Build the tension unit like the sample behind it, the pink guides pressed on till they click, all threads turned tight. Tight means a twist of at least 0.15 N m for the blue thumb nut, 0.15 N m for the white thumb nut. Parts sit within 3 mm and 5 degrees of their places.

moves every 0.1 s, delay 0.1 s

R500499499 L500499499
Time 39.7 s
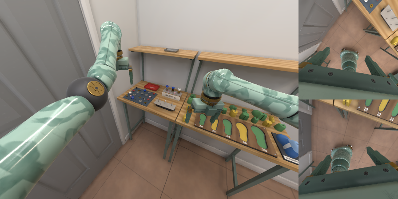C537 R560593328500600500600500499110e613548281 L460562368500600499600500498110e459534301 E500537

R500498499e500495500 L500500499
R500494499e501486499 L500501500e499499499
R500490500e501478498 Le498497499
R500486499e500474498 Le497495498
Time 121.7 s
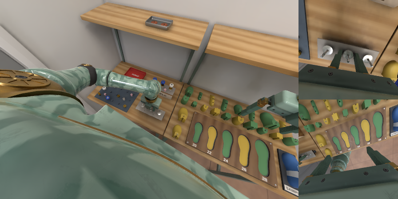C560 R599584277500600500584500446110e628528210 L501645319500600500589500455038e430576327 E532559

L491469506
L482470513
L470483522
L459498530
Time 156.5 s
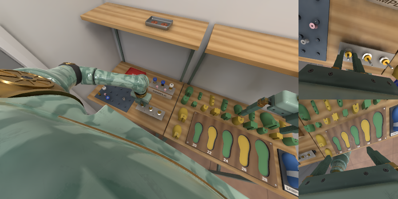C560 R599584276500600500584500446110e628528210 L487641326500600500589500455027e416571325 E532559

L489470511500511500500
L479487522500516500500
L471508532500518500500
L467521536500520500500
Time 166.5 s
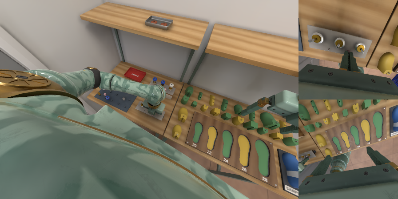C560 R599584276500600500584500446110e627528210 L505642309500600500590500455003e435579326 E532559

L500498500
hold
L500499500
L499498500500500500523
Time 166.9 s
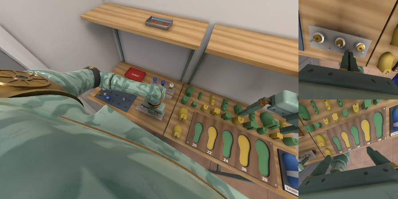C560 R599584276500600500584500446110e627528210 L505642310500600500590500455003e435579326 E532559

L493494503500499500500
L484491507500498500500
L470494514500496500500
L459500519500495500500
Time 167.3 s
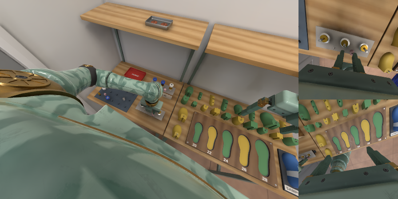C560 R599584276500600500584500446110e627528210 L500639312500600500590500457026e431577327 E532559

L452503522500495500500
L449503524500495500500
L449503524500494500500
L449503525501494500500
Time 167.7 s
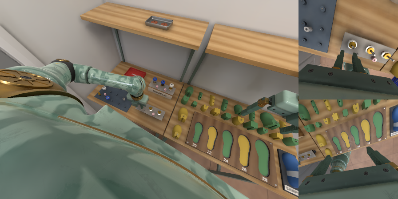C560 R599584276500600500584500446110e628528210 L478640323500600500594500466026e408566323 E532559

L448504524500494500500
L448503525500494500500
L449503525500494501500
L449503525500495501500
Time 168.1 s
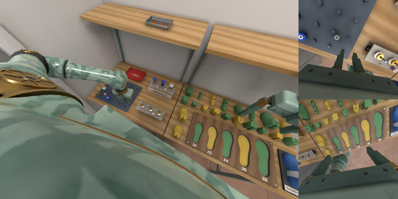C560 R599584276500600500584500446110e628528210 L456642333500600500597500474026e394553318 E532559

L449504524500495500500
L449503524501494500500
L449503524501494500500
L450503524500494500500
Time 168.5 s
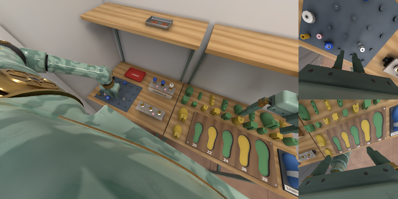C560 R599584276500600500584500446110e628528210 L437643342500600500598500481026e389544314 E532559

L454504521500495500500
L461505518500496500500
L472506513500497500500
L483506508
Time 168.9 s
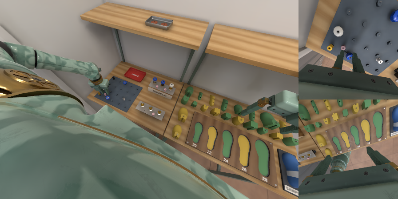C560 R599584276500600500584500446110e628528210 L418646351501600500599499488026e386539312 E532559

L492504503
L498501501
hold
hold
L500506499500499501500
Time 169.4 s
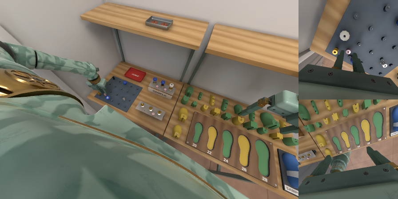C560 R599584276500600500584500446110e628528210 L416647352501600500599499488026e386539312 E532559

L500512499
L500514499
L500512500
L500509500
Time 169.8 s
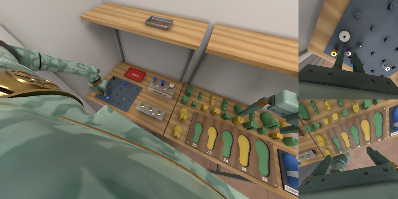C560 R599584276500600500584500446110e628528210 L416651352500600500599500489026e387543313 E532559

L500505500
L500502500
hold
hold
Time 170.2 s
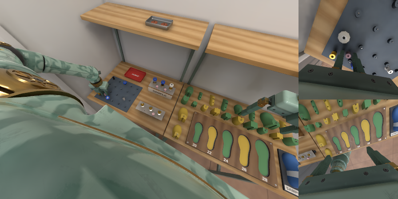C560 R599584276500600500584500446110e628528210 L416653352500600500599500489026e388545313 E532559

L500500500500500500483
hold
hold
hold
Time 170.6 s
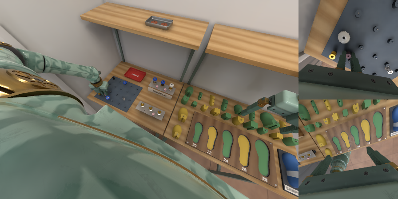C560 R599584276500600500584500446110e628528210 L416654352500600500599500489015e388545313 E532559

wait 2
L500491499500501500500
L502481498
L513474494500503500500
L525473488500505500500
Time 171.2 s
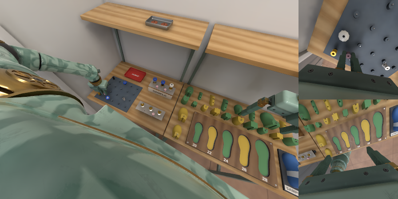C560 R600584276500600500584500446110e628528210 L419647351500600500599500487015e386540312 E532559

L536480482500506500500
L543489479500505500500
L547495478499506500500
L547497477499506499500
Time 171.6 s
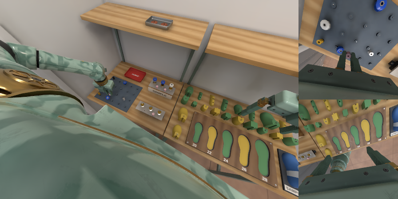C560 R599584276500600500584500446110e628528210 L435641343499600500598501479015e387541313 E532559

L547498477500506499500
L547498477500506500500
L548498477500506500500
L547498477500506500500
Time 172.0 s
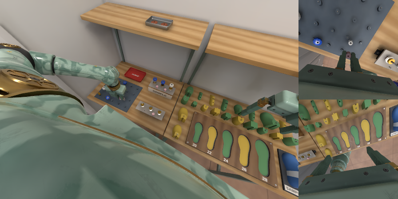C560 R599584276500600500584500446110e628528210 L455640334500600500595500470015e393552317 E532559

L547498477500506500500e527528513
L547498477500506500500
L547497477500506500500
L545498477499506500500
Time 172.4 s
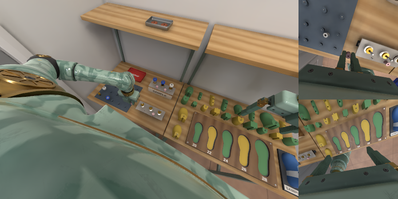C560 R600585277500600500584500446110e628528210 L475640324499600500592501462015e406565322 E532559

L540499481499505499500
L534501484500504499500
L523503488500503500500
L514504492500502500500
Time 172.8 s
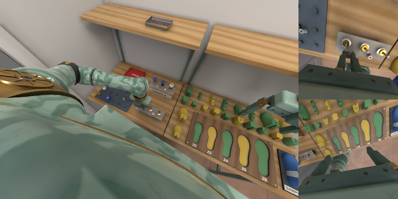C560 R599585277500600500584500446110e627528210 L489640317500600500590500456015e418573325 E532559

L507503496
hold
hold
hold
hold
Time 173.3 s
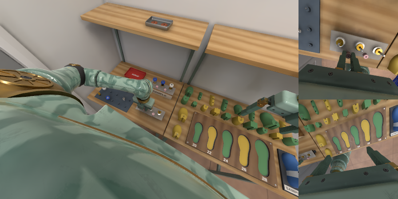C560 R600585277500600500584500446110e628528210 L491641316500600500590500456015e420574325 E532559

hold
L499500500
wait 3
L499501500
L499503500
L500504500
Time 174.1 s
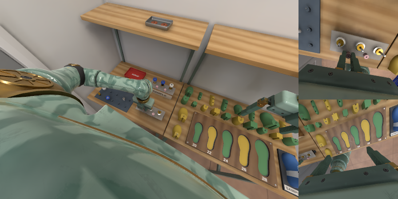C560 R600585277500600500584500446110e628528210 L491642317500600500590500456015e420574325 E532559

L500505499
L500505499
L500504499
L500503500
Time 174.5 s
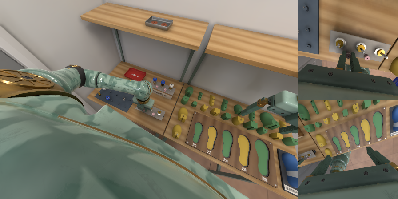C560 R600585277500600500584500446110e628528210 L491644316500600500590500456015e420575324 E532559

hold
hold
hold
L500502500
L500505500500500500510
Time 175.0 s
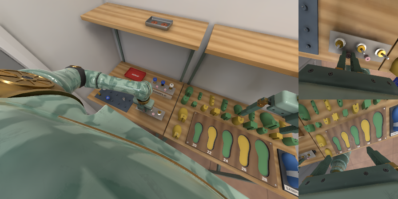C560 R600585277500600500584500446110e628528210 L491645316500600500590500456015e420576324 E532559

L499504500500500500507
hold
hold
L500499499
L500493499
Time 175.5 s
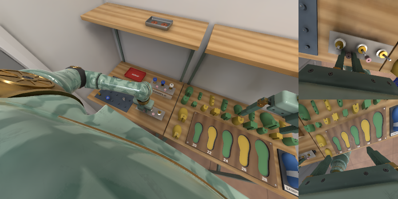C560 R600585277500600500584500446110e628528210 L491646316500600500590500456022e420576323 E532559

L500488500
L500489500
L500494500
hold
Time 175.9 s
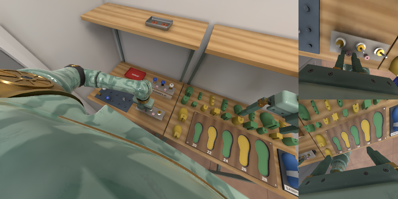C560 R600585277500600500584500446110e628528210 L491642316500600500590500456022e420575324 E532559

hold
L500500499500500500485
hold
hold
